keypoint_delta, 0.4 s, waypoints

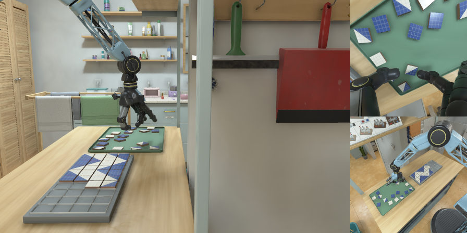R -186 283 1276, 3 100 5, 52 -6 85, 38, tips 0 -32 158, 30 125 157, 0 30 160, -30 125 157. Camera 364, 0 18 98, 100 0 0

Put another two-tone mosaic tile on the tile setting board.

R512511654490499498511500494t500500500i500499500m500500500r500501500
